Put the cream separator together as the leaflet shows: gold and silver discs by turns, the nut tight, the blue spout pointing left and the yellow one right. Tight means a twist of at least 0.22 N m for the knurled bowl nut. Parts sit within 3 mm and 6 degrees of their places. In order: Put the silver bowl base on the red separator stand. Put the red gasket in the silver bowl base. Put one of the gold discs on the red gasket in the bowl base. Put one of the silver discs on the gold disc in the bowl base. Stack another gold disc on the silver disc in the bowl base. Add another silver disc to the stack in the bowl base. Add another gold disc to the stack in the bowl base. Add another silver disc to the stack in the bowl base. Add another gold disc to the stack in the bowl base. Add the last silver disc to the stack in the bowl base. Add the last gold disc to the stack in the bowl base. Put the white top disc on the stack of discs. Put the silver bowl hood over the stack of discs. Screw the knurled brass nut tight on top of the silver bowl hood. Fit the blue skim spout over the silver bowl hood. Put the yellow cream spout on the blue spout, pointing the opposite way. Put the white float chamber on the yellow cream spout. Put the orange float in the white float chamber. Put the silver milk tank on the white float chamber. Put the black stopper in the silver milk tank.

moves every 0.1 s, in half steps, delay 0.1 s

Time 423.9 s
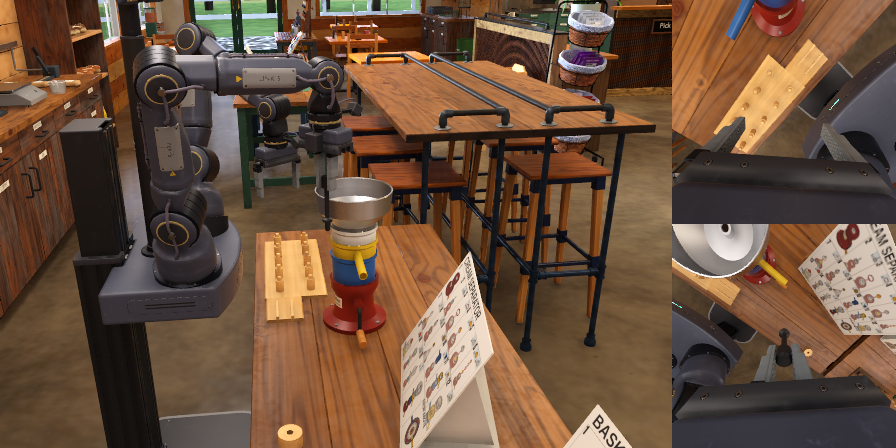C521 R495599569500600499575499434021e420538544 L459636664500600500424500435110e402538702

R536462624
R534474625
R533490628502502499500
R533506624
R529530610
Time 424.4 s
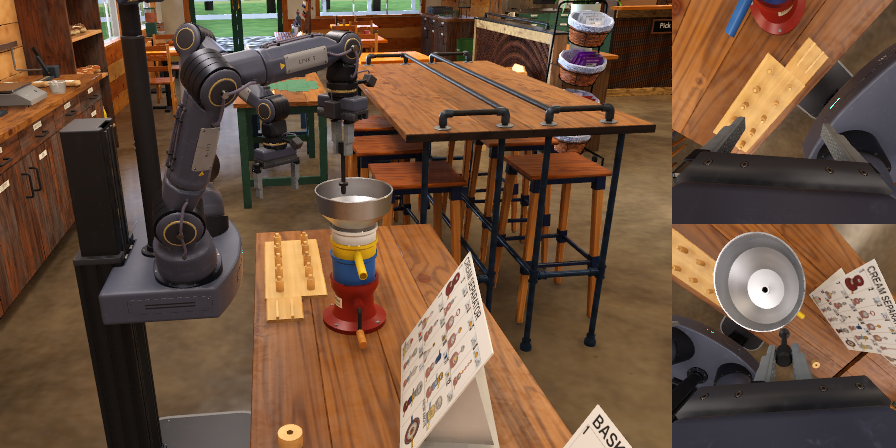C521 R504591601500600499575500434021e443541553 L458636664500600500424500435110e402538702

R523550588
R514566558
R507568530e528516507
R502556508e516510497
R500536500
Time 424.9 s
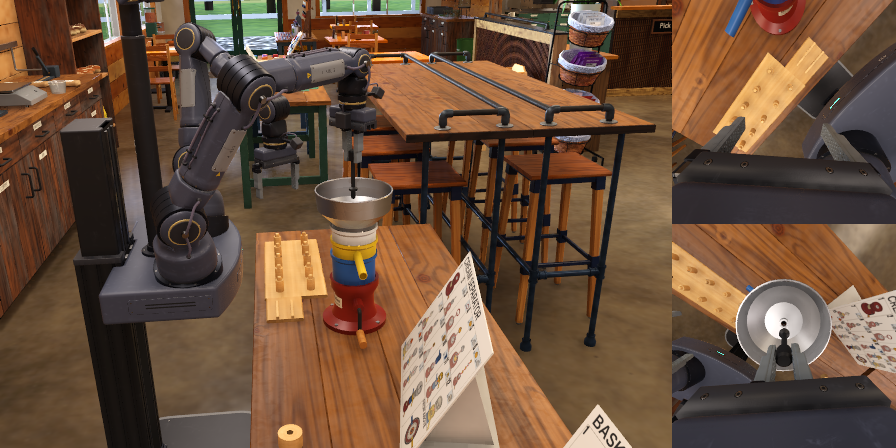C521 R509603621500600500575500433021e456546564 L458636664500600500424500435110e402538702

hold
R497504499
hold
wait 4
R496500497 L497500499
hold
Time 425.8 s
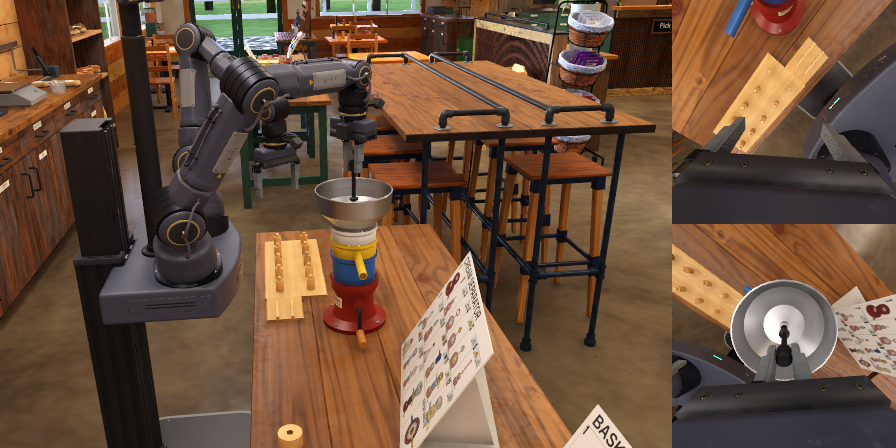C521 R510608621500600500575500433021e457546563 L458636664500600500424500435110e402538702

hold
hold
R497508499 L499498498
R497520499
R497532499
R497538499 L497500499
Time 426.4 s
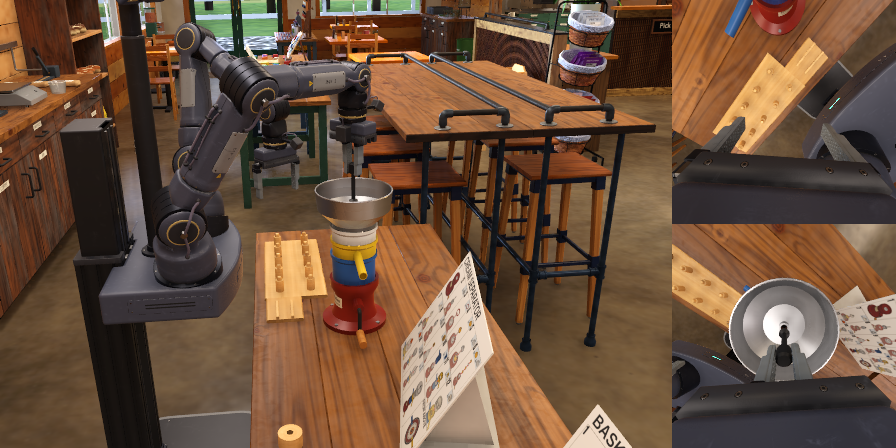C521 R509610621500600500575500433021e457546563 L458636664500600500424500435110e402538702

R497534499
R497524499
R497512499
hold
hold
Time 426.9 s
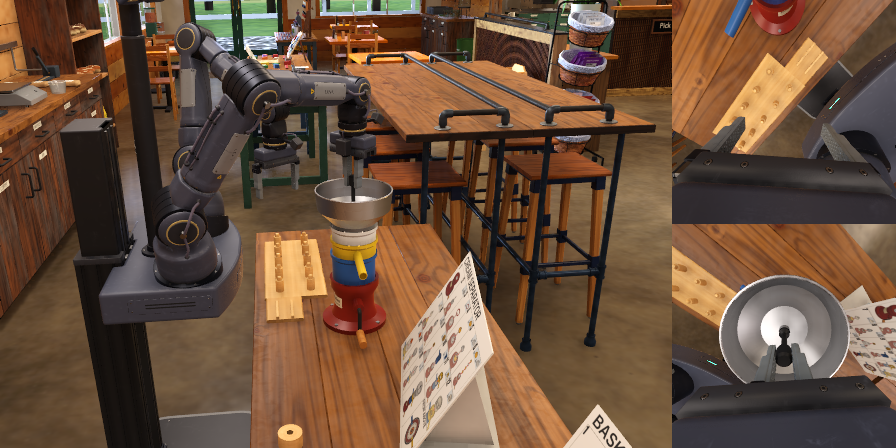C521 R509618621500600500575500433021e458547563 L458636664500600500424500435110e402538702

hold
hold
R497498499500500500528
hold
hold
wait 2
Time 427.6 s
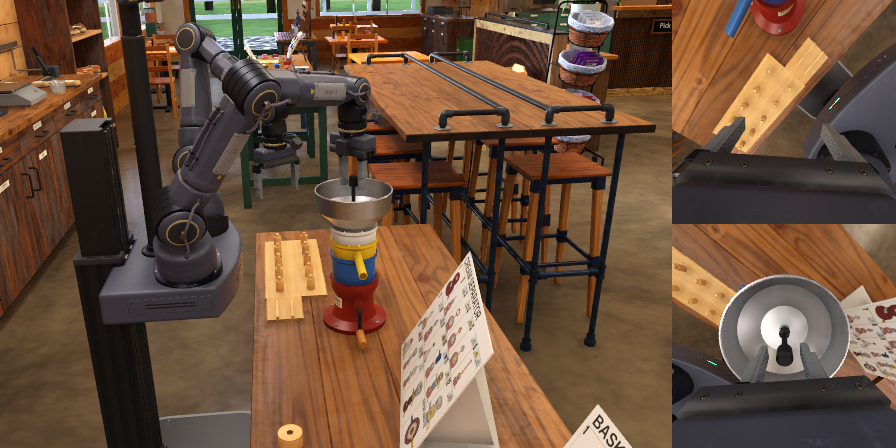C521 R509618621500600500575500433048e458547562 L458636664500600500424500435110e402538702

hold
R499492498
R499480498
R497460499
R496442497
R500438485
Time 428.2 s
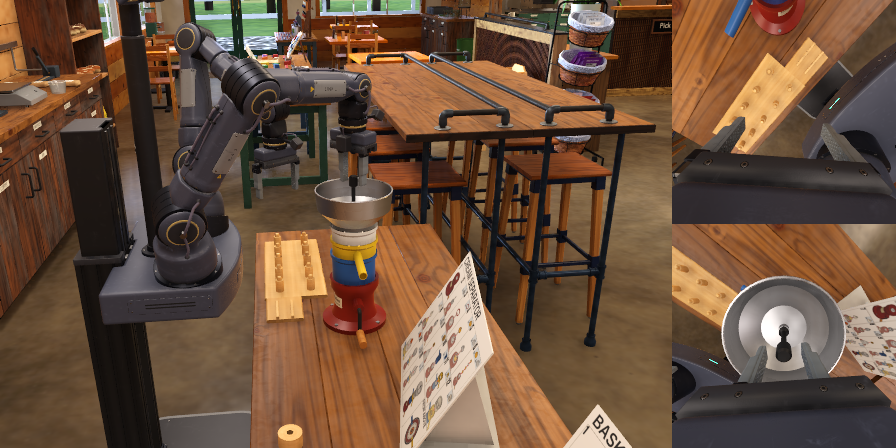C521 R509614621500600500575500433049e457547563 L458636664500600500424500435110e402538702

R502450466
R509468439
R517484408
R525500387500500500540
R533508377500500500540
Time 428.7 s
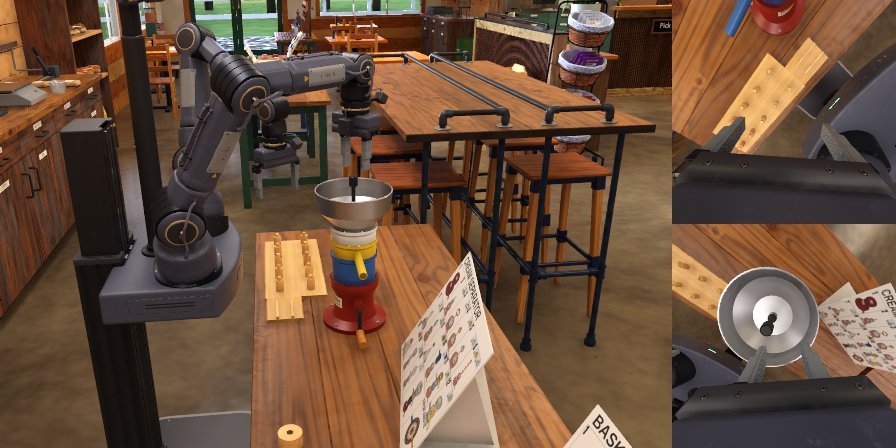C521 R512603609500600500575500433049e452545557 L458636664500600500424500435110e402538702

R538512374498500501540
R541516375498500501540
R542518381500500500540
R542520381500500500540
R537518395499500498534
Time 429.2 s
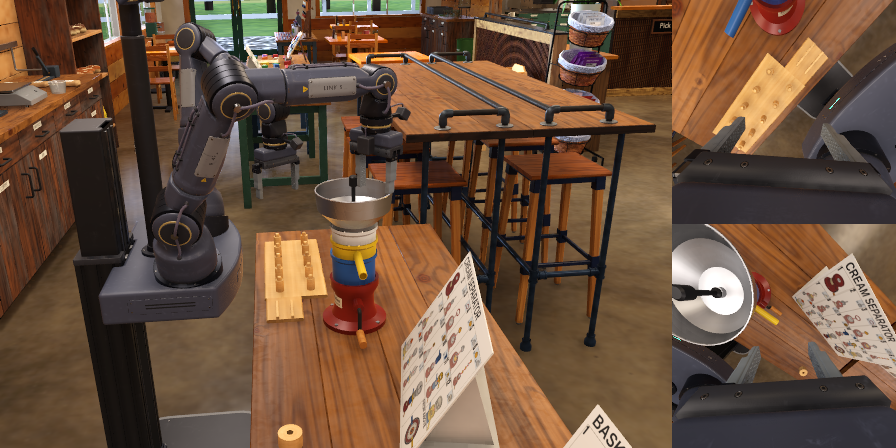C521 R522607578500600500575501434076e449546548 L458636664500600500424500435110e402538702

R530516409
R521510437e513516481
R514506458
R507504477
hold
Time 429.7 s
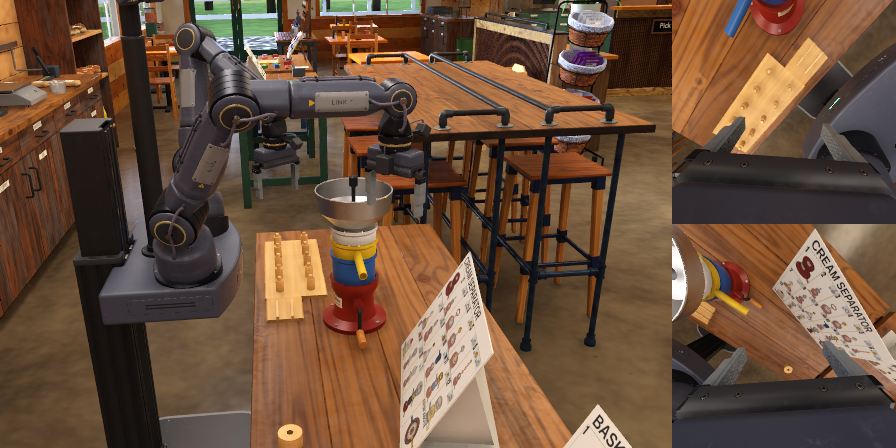C521 R530611557500600500575500434110e452550543 L458636664500600500424500435110e402538702

hold
hold
hold
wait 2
R497498504
hold
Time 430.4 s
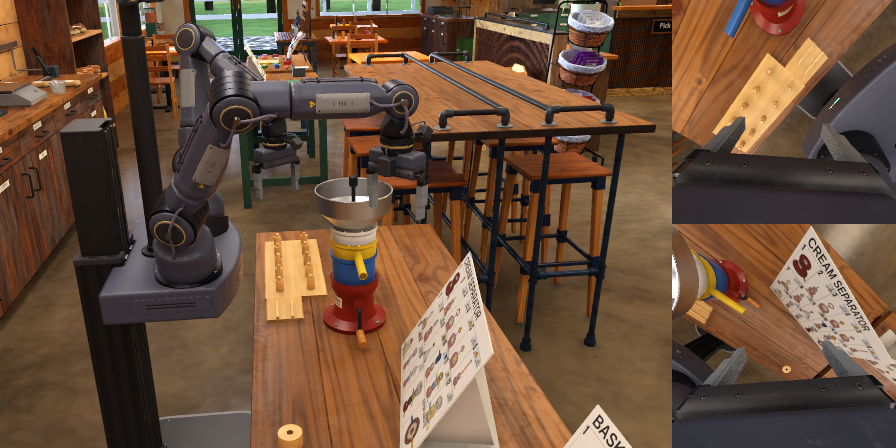C521 R530611556500600500575500434110e453550542 L458636664500600500424500435110e402538702

hold
hold
hold
hold
hold
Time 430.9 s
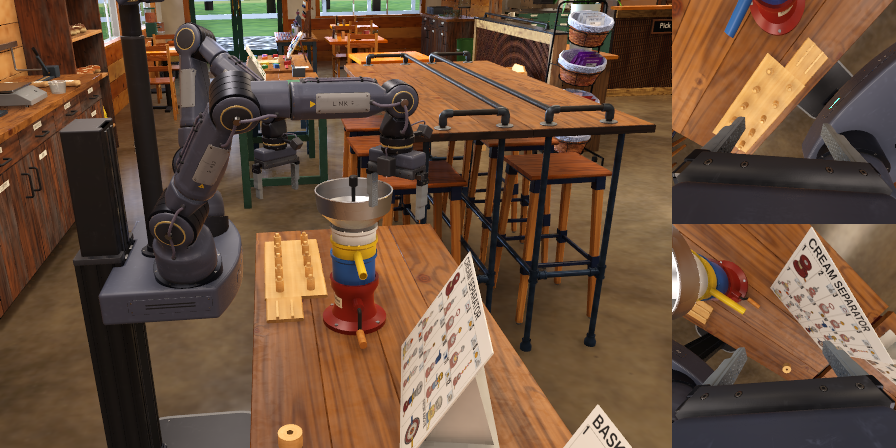C521 R530611557500600500575500434110e453550543 L458636664500600500424500435110e402538702

hold
hold
hold
hold
hold
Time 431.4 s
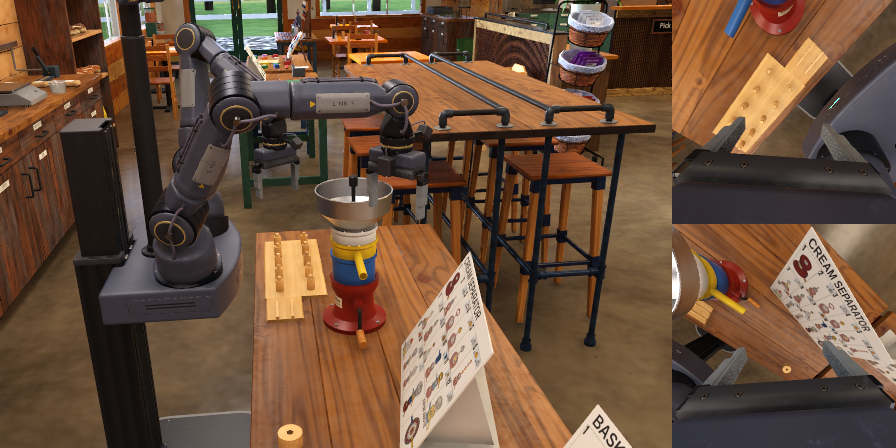C521 R530611557500600500575500434110e453550543 L458636664500600500424500435110e402538702

done
